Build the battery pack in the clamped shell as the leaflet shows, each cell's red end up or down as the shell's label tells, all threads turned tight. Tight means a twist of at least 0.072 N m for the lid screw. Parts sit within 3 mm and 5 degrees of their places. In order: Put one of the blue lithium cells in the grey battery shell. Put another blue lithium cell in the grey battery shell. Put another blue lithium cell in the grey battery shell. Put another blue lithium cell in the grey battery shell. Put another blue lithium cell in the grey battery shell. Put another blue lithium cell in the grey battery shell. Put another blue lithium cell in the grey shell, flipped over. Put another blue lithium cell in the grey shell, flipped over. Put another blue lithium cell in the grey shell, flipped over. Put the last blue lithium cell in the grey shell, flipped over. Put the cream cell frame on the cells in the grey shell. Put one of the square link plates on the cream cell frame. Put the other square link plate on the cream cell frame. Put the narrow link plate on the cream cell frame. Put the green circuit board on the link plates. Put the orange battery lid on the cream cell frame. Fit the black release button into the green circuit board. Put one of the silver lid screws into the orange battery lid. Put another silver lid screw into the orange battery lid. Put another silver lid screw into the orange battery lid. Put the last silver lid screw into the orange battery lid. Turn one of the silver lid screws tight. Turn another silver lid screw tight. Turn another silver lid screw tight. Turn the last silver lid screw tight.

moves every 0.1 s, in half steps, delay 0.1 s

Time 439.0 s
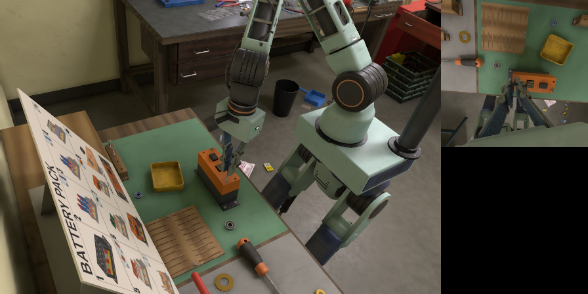C542 R522660412497600501421497562008e549552488

R500508500
hold
hold
hold
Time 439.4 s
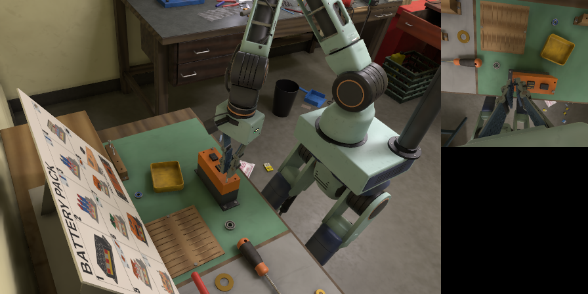C542 R522661412497600501421497562008e548553487

hold
R500504500500494500500
R500512500500486500500
R500522500500474500500
R502528499500464500500
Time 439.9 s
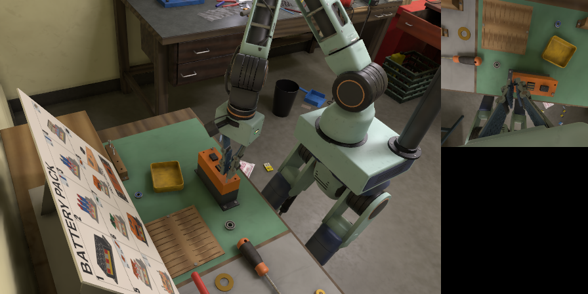C542 R522663412497600501415497553008e546555488

R503528501500462500500
R500526500500468500500
R500522500500480500500
R500518500
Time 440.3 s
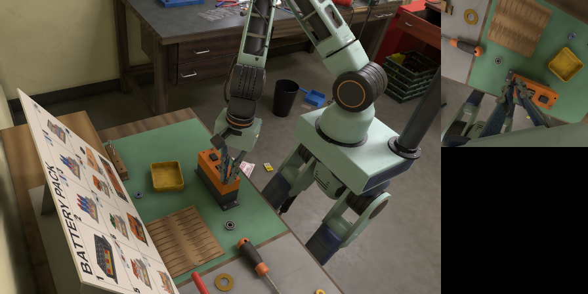C542 R522669412498600500405498532008e542560489

R500510500
R500506500500508500500
R498506501500546500500
R498506501497590499500
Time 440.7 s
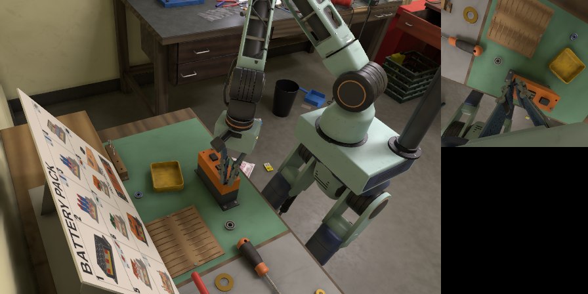C542 R522669412498600500410498544008e543558487

R498506501497612499500e523460469
R498506501497614499500
R500506500499616498500
R500506500497618499500
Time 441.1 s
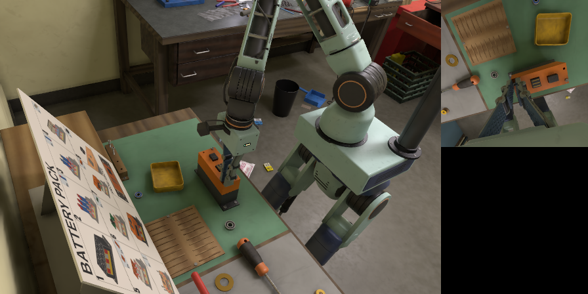C542 R522670413498600500472500596008e548549480

R500504500498618501500
R500504500498614501500e525466453
R500504500497616499500
R500504500497618499500
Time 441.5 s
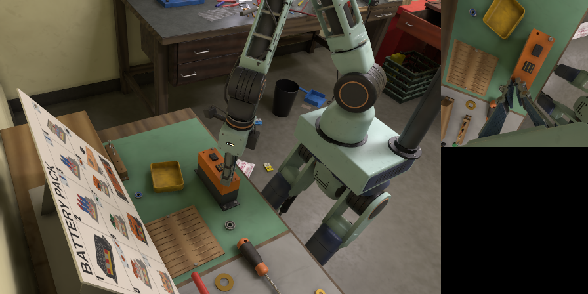C542 R522670413497600501544501590008e553543473

R500504500497616499500
R502506499497616499500
R501506497496618500500
R501506497496616500500
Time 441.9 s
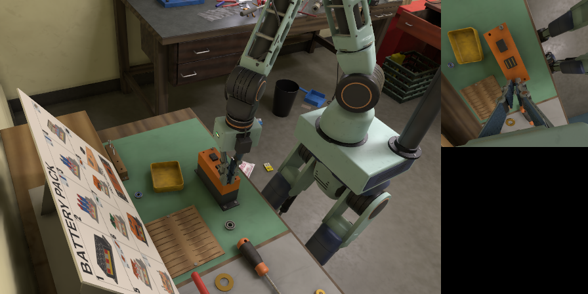C542 R522670413498600501599502514008e560536460

R501506497496614500500e516490466
R499506498496616500500
R498506497496618500500
R498506497497616502500
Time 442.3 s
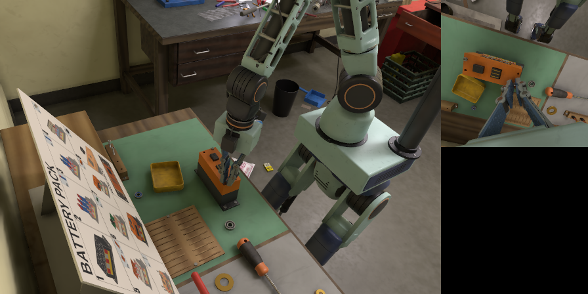C542 R523670413498600501577502436008e564534453

R498506497497618502500
R498506497496618500500
R498506497495616503500e507498481
R496506498497616502500
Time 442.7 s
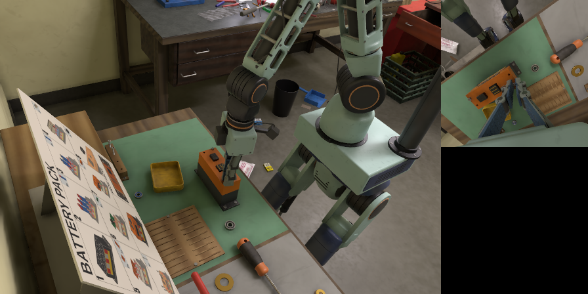C542 R523670413498600501502501400008e567532448

R496506498494618502500
R496506498494618502500
R496506498497618502500
R496506498497616502500
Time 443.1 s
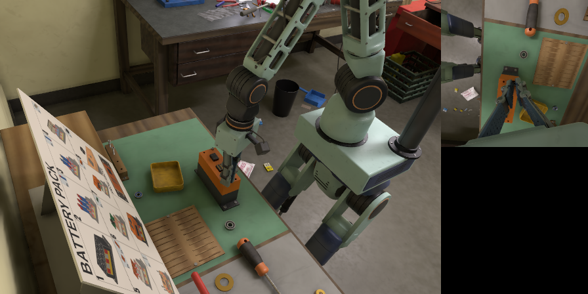C542 R523669412498600501434499425008e568532445

R496508500497616502500
R496508500497616502500
R496508500497618502500e504502488
R496508500497614502500e504502491
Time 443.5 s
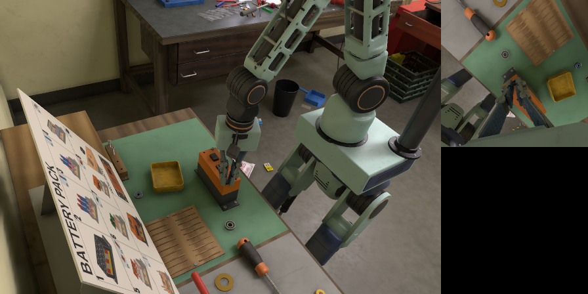C542 R523670412498600501401498512008e571531440

R496508500495614503500e503500486
R496508500497610502500e504500483
R496508500497572502500
hold
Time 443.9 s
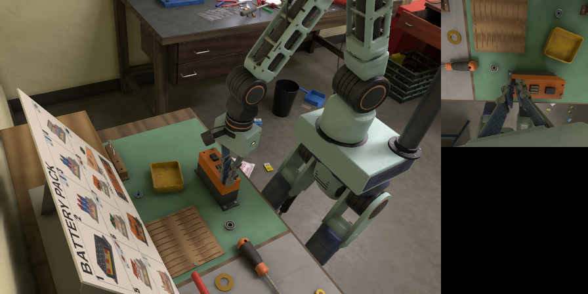C542 R522669412499600501432499573008e572532437

hold
hold
R497508499501502502510
R497508499501502502505
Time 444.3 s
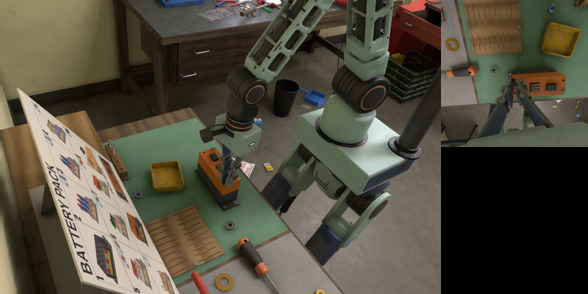C542 R522670412498600501433498574009e572531437

hold
hold
hold
hold
R497496499
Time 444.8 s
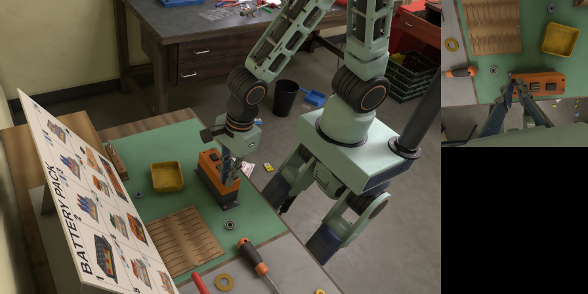C542 R522670412498600501433498575012e572531437

R496484500498498501504
R485480507498486501500
R471482514500470500500
R454492520500452500500
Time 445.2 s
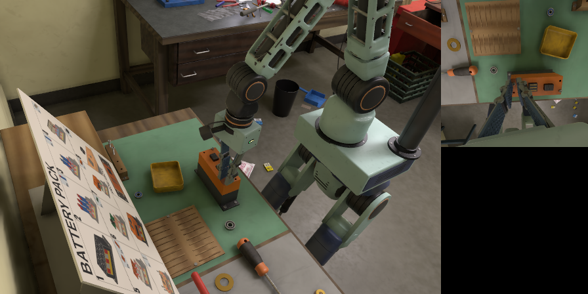C542 R520666413497600500428498569013e573531439

R438502525500438500500
R424506534503424501500
R417508537503414501500
R410508538501406502500
